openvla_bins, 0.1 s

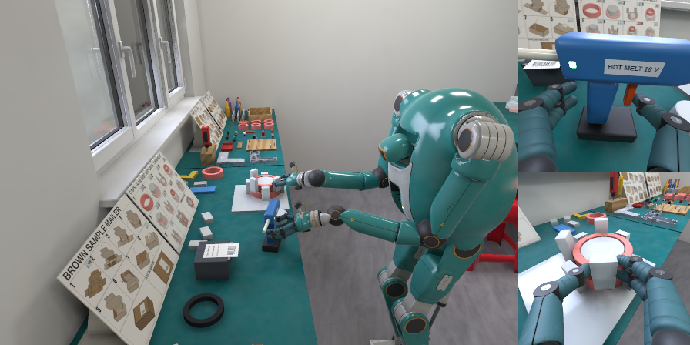R 92 41 1613, -64 7 77, 72 -30 62, 32, tips 0 -25 145, 12 24 147, -12 24 147. L 52 199 1266, -93 21 29, 20 -38 90, 77, tips 0 48 145, 12 -46 146, -12 -47 147. Base. Camera 761, -4 -92 -39

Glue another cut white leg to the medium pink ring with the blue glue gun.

128 128 128 128 127 128 33 128 128 128 128 128 128 128 128 128 128 128 128 128 128 128 152 128 128 128 128 128 128 128 128 128 128 128 128
